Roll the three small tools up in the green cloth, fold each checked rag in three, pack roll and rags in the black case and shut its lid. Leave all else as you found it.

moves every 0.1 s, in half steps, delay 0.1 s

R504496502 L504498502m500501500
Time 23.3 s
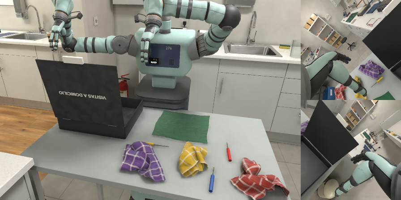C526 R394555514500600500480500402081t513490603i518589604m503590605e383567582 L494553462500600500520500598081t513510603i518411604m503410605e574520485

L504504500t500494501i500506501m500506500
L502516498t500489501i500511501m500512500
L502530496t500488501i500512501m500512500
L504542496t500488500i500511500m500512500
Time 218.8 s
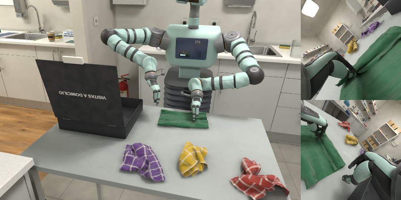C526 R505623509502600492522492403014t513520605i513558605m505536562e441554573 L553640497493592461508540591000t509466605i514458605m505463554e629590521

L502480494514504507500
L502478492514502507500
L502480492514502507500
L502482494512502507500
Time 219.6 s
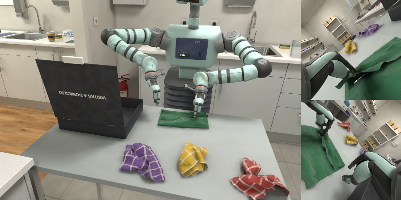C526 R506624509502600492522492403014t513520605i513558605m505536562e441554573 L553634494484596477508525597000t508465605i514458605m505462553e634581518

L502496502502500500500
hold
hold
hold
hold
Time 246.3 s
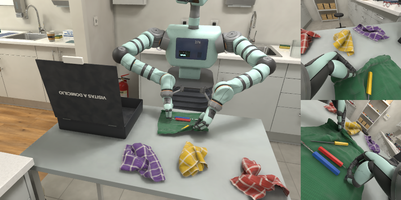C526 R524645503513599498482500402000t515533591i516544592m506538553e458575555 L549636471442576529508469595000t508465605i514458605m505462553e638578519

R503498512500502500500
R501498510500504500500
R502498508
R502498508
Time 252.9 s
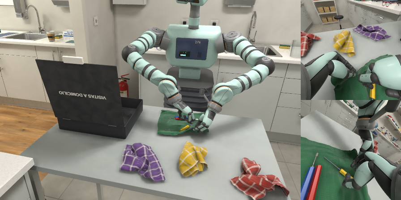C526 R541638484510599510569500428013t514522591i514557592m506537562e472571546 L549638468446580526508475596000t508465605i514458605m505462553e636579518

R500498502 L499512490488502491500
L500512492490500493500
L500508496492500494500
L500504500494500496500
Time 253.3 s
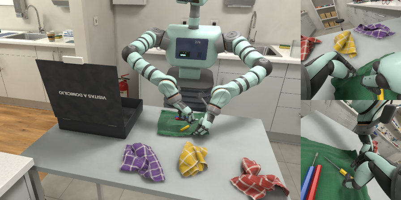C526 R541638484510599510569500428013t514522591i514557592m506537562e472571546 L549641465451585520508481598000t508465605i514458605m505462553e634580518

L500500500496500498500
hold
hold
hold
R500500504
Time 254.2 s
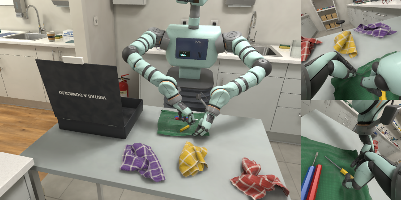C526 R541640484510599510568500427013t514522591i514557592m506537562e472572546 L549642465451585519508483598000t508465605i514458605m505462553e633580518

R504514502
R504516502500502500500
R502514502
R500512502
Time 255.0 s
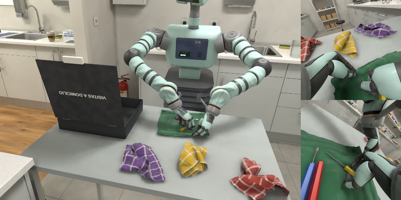C526 R542646484510599510567501426013t514522591i514557592m506537562e474576546 L549642465451585519508483598000t508465605i514458605m505462553e633580518

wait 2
Rt501505500i501495500
hold
Ri500495500
Ri500495500
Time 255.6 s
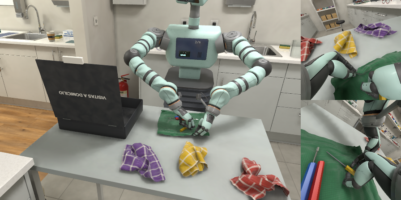C526 R542646484510599510567501426007t515525591i515553592m506537562e474576546 L549642465451585519508483598000t508465605i514458605m505462553e633580518

Rt500502500i501495500
Ri501495500
Rt499499499i500498499
Rt500501498i500497497m500500498
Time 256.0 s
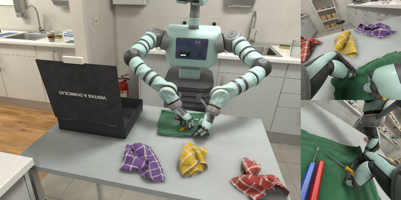C526 R542646484510599510567501426004t515526591i516549593m506537562e474576546 L549642465451585519508483598000t508465605i514458605m505462553e633580518

Rt500502498m500500497
Rt501505498i501496498
Ri500497500m500500497
Rt500504499
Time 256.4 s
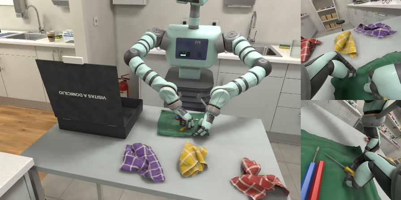C526 R542646484510599510567501426003t515526590i516548591m506537559e474576546 L549642465451585519508483598000t508465605i514458605m505462553e633580518

Rm500500497
Ri501496498
Rm500500498
hold
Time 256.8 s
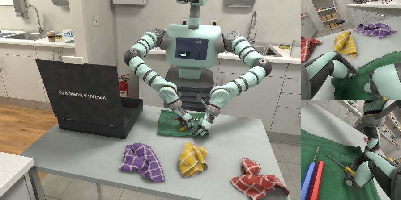C526 R542646484510599510567501426003t515527590i516547592m506537556e474576546 L549642465451585519508483598000t508465605i514458605m505462553e633580518

hold
R502494502
R502490502
R500484502m500501499
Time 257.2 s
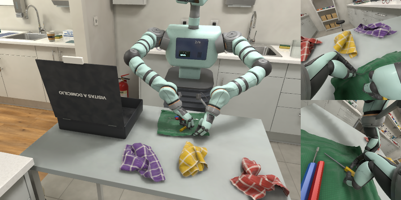C526 R542646484510599510567501426003t515527590i516547592m506537555e474576546 L549642465451585519508483598000t508465605i514458605m505462553e633580518

R500480504 L500496504
R500480506
R500480508
R500480508
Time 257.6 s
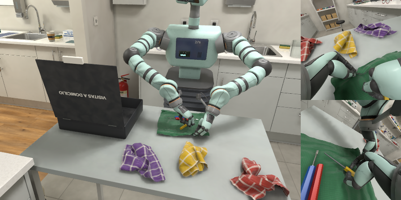C526 R542642484510599510567500426003t515527590i516547592m506538554e473573546 L549642465451585519508483598000t508465605i514458605m505462553e633580518

R500482508
R500484508
R499486510
hold
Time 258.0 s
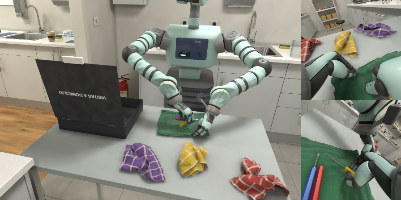C526 R542639485510599510567500426003t515527590i516547592m506538554e471571546 L549642465451585519508483598000t508465605i514458605m505462553e633580518

hold
hold
R502496506500504500500
R502496508500510500500
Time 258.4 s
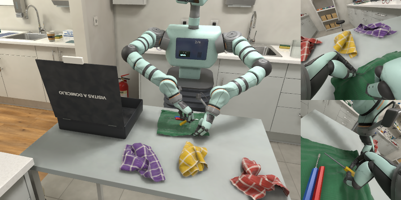C526 R542639486510599510566501425003t515527590i516547592m506538554e471570546 L549642465451585519508483598000t508465605i514458605m505462553e633580518

R499496510500514500500e500482498
R499496512500518500500
R499496516500522500500
R499498518500526500500
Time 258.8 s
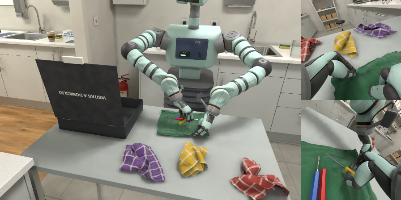C526 R542639488511599508555500417003t515527590i516547592m506538554e470566546 L549642465451585519508483598000t508465605i514458605m505462553e633580518

R499496520500528500500
R499496520500530500500
R499496518500530500500
R499496518500530500500
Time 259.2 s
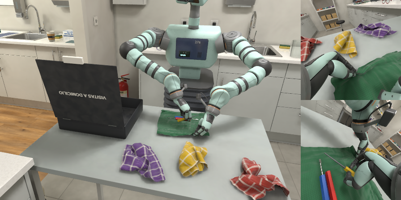C526 R542639492513599505535500406003t515527590i516547592m506538554e468567547 L549642465451585519508483598000t508465605i514458605m505462553e633580518

R499496518500530500500
R499496518500528500500
R499498518500528500500
R499496516500530500500
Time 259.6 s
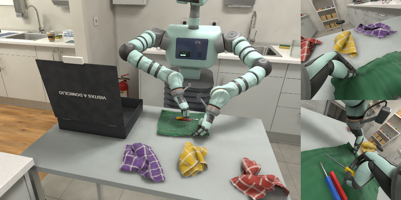C526 R541638495514599502513500401003t515527590i516547592m506538554e468569548 L549642465451585519508483598000t508465605i514458605m505462553e633580518

R501496518500530500500e512500493
R501496518500528502500
R501496518500528502500
R499496518500528500500
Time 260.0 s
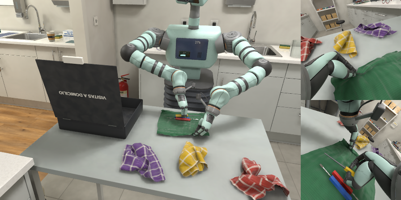C526 R541638498513599499491500400003t515527590i516547592m506538554e471570546 L549642465451585519508483598000t508465605i514458605m505462553e633580518

R499498518500528500500
R499502520502528500500
R499506520500518500500
R499510518
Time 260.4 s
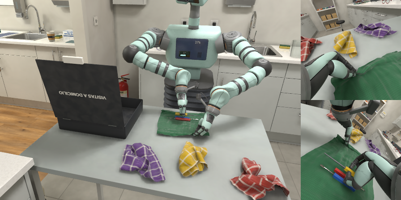C526 R541639502513599496472500404003t515527590i516547592m506538554e473571546 L549642465451585519508483598000t508465605i514458605m505462553e633580518

R499510516
R499508514
hold
hold
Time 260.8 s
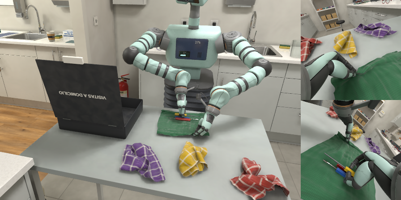C526 R541641504513599496472500404003t515527590i516547592m506538554e473573546 L549642465451585519508483598000t508465605i514458605m505462553e633580518

hold
R500500502
R500502502
R500502502
R500502502
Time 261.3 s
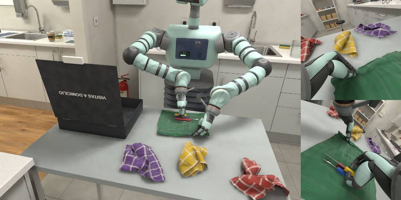C526 R541642504513599496472500404003t515527590i516547592m506538554e473574546 L549642465451585519508483598000t508465605i514458605m505462553e633580518

hold
R500500502
hold
hold
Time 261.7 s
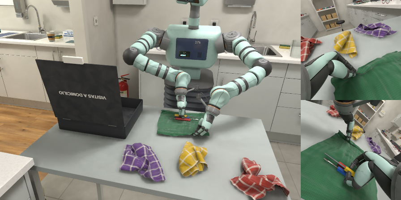C526 R541643504513599496472500404003t515527590i516547592m506538554e473574546 L549642465451585519508483598000t508465605i514458605m505462553e633580518

hold
Rt501502499i500498499
Rt500501500i500499500
Rt500499500i500501500
Rt500498500i500502500
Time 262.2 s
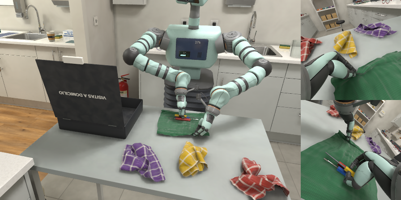C526 R541643504513599496472500404004t515526591i516548592m506538554e473574546 L549642465451585519508483598000t508465605i514458605m505462553e633580518

Rt500497500i500503500
Rt499495500i499507500m500500502
Rt499497500m500499504
Rt500499500m500499506
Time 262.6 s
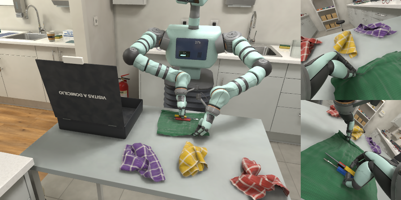C526 R541643504513599496472500404011t514522590i515554592m506537556e473574546 L549642465451585519508483598000t508465605i514458605m505462553e633580518

hold
Rt500501500m500500504
hold
hold
R500496502
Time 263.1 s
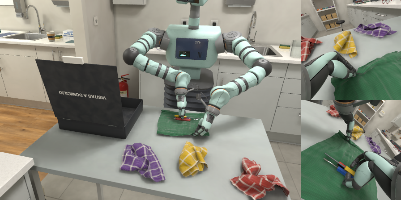C526 R541643504513599496472500404010t514523590i515555592m506537562e473574546 L549642465451585519508483598000t508465605i514458605m505462553e633580518

hold
R500494502
R500492502
R500490502
R500486502
R500482502
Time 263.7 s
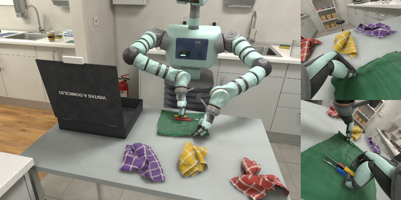C526 R541641504513599496472500404010t514523590i515555592m506537562e473573546 L549642465451585519508483598000t508465605i514458605m505462553e633580518

R500478502
R500476504
R500474502
R500478502
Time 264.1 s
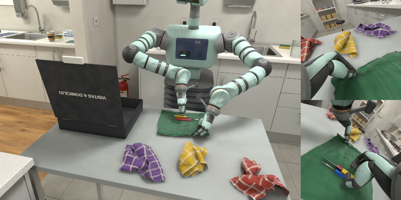C526 R541637504513599496472500404010t514523590i515555592m506537562e472570546 L549642465451585519508483598000t508465605i514458605m505462553e633580518

hold
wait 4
R500498502
hold
hold
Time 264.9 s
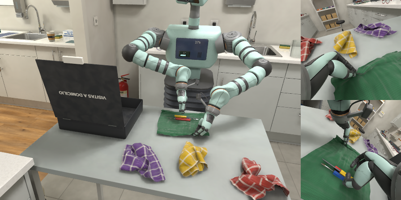C526 R541635504513599496472500404010t514523590i515555592m506537562e472569546 L549642465451585519508483598000t508465605i514458605m505462553e633580518

Lt506485494
L500496502t505492497i501508497m500501502
L500494502t504504499i499495500m500500505
Lt505512500i499485500m500501508
L500494504t505513500i498483500m500501507
L500492504i499487500
L500488502i499495500m500500502
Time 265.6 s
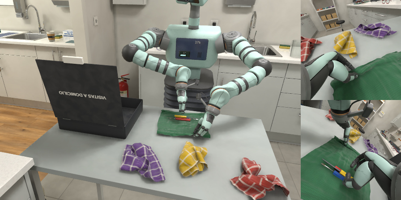C526 R541635504513599496472500404010t514523590i515555592m506537562e472569546 L549641465451585519508483598009t513476604i513445605m505464561e633580518

L500484502t500501500
L500480502
L500474502
L500470502
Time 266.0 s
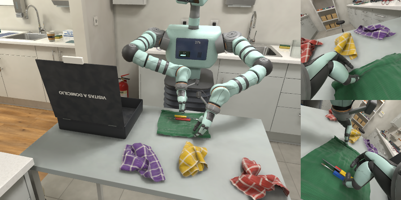C526 R541635504513599496472500404010t514523590i515555592m506537562e472569546 L549638465451585519508483598013t513479604i512442605m506464562e634578518

L500470504
R500498502 L500480504
L500490502
hold
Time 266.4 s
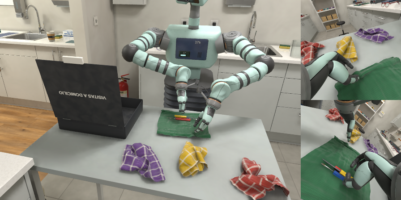C526 R541636504513599496472500404010t514523590i515555592m506537562e472569546 L549633465451585519508483598013t513479604i512442605m506464562e635576517

hold
R496494504 L506494508498502496500
R492490508502498502500 L511490515496502492500
R487486509502496504500e492482504 L517486521495504488500i500501500
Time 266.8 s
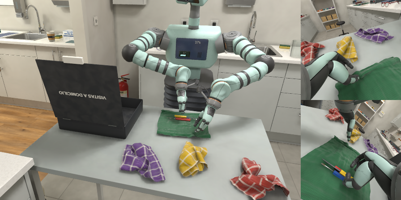C526 R540635504513599496473500404010t514523590i515555592m506537562e471569546 L550633466453586519508483598013t513479604i512442605m506464562e636574517

R483484511500494504500 L520482527493506484500
R479480513500494504500 L526478534489506479500
R475480517502494504500 L530478542489506475500
R469482520502494506500 L529480552489506475500
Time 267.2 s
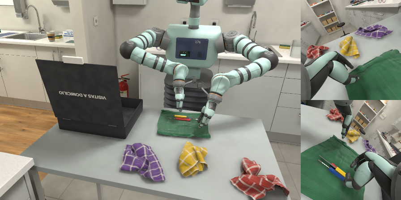C526 R536632507510599497477500403010t514523590i515555592m506537562e467564548 L556630472466593514510489599013t513479604i512443605m506464562e640569518

R467486522502492506500 L526486562489506475500e512468501
R466490526502492506500 L524494572491504477500
R466494528502494508500 L521496579491502479500
R466498528502494508500 L521498583491502477500
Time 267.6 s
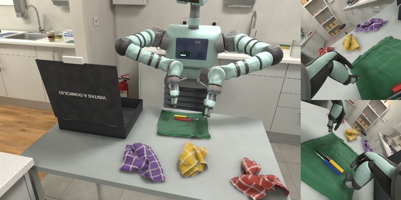C526 R528630512505600499482500402010t514523590i515555592m506537562e460562552 L562628486483598507512495599013t513479604i512443605m506464562e643563519

R466500530502494506500 L521502583491502477500
R466504530502496506500 L519510583493500482500
R468508528502496504500 L517516579495500486500
R475512525 L514520569
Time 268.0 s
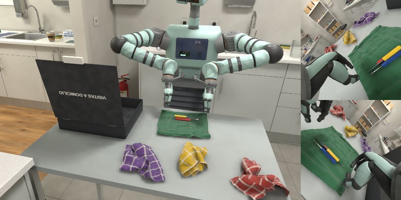C526 R521631518501600500486500401010t514523590i515555592m506537562e454561557 L567630503497600500512500599013t513479604i512443605m506464562e641563518

R483516523500500502500 L509520555
R489514517 L508518541e490510497
R493508512 L506512530
R498502508 L503506516
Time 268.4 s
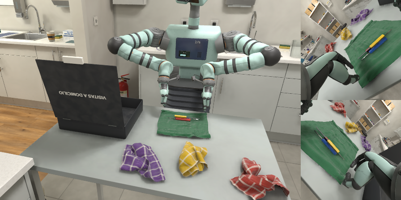C526 R517634522500600500487500401010t514523590i515555592m506537562e451564560 L569634514499600499513501599013t513479604i512443605m506464562e639565517

hold
R500498502 L500498502
hold
Ri500501500
Rt500498503i499504504
Rt500489511i498514511
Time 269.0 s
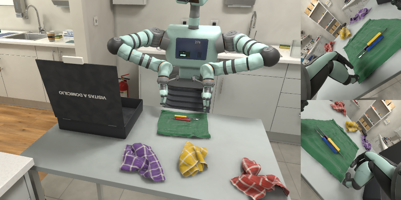C526 R516635522500600500487500401011t514523590i515556592m506537562e451564560 L569635515500600500513500599013t513479604i512443605m506464562e639566517

Rt501476514i498525512
Rt500472509i500525507
Rt499479502i500518500
Rt498489499i501508499
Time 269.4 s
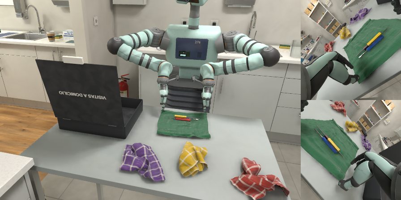C526 R516635522500600500487500401051t515497605i513584605m506537562e451564560 L569635515500600500513500599013t513479604i512443605m506464562e639566517

Rt498495499i500503499
hold
hold
R500498502500496500500t500502501i500493502e500494500 L502498502500506500500
R500498502500490500500t500508501i500487502 L502498502500512500500
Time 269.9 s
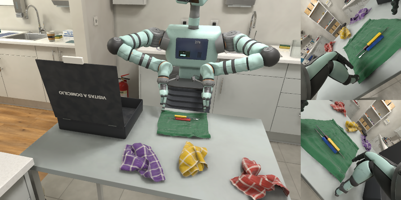C526 R516635522500600500487500401060t512490603i513588604m506537562e451563560 L569635515500600500513500599013t513479604i512443605m506464562e640566517

R502498502500484500500t500512501i500484501 L500498504500516500500
R502500502500480500500t500511501i500489500 L500500504500522500500
R502500502500476500500t500509500i500490499 L500500504500528500500
R502500504500472500500i500489500 L500500504500534500500
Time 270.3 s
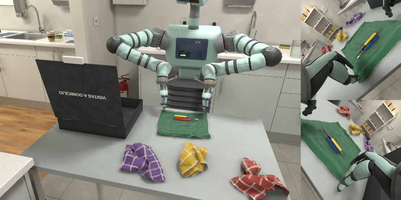C526 R516635522499600500501500400039t513502606i513572605m506537562e449563562 L569635515500600500528500596013t513479604i512443605m506464562e644566519

R502502504500470500500t500503498i500488500 L502502504500536500500
R500502502500468500500t500507499i500495500 L502502504500534500500
R500500502500468498500t500511500i500495500 L500500504500534500500
R500500502500470498500t500512500 L500500504500536502500e521484509
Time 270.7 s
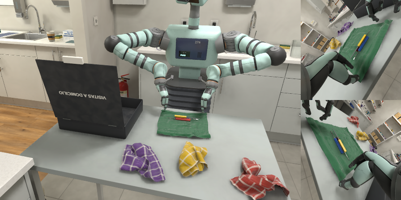C526 R517636523499600500524501403027t513509604i513560605m506537562e445562566 L569636516500600500552500585013t513479604i512443605m506464562e650565521

R500502502500470500500t500507500i500499500 L500502504500536502500
R500502502500470500500t501508499i501490498m500500499e496484506 L502500504500534500500
R502500504500470500500t500501500i500499500m499500500 L502502504500534500500
R502500504500468500500t500501500i500499500 L502502504500536500500
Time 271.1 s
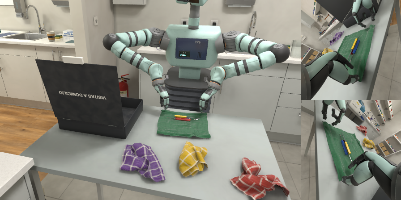C526 R516637523499600500546501411013t513520604i513554605m506537562e444559568 L569637516500600500574500568013t513479604i512443605m506464562e654562523

R502502502500468498500t500512497i501490497m500500499 L500502504500536500500
R500502502500470500500t500501500i500502500m500500501 L500500504500534500500
R500502502500470500500t500499501m500500501 L502502504500534500500
R502502504500470500500i499507502 L500502504500536500500
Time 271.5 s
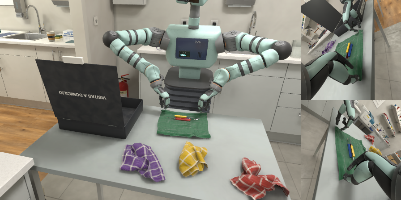C526 R517638523499600500566501425007t513524603i513552604m505537562e445555567 L569638517500600500589500545013t513479604i512443605m506464562e654558523

R502502504500468500500 L500502504502536500500
R500502502500470500500 L500502504502534500500
R502506502500476500500 L500506504500526500500
R502510502500484500500 L502510502498518500500
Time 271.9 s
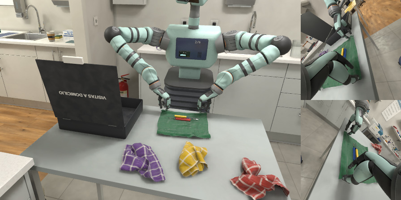C526 R517639523500600500582500442013t513521605i513557606m505537563e449548563 L569639517500600500598500520013t513479604i512443605m506464562e650552522

R500512502500492500500 L502512502500510500500
R500512504 L500512504
R502512504 L500512504
R502508502 L500508502
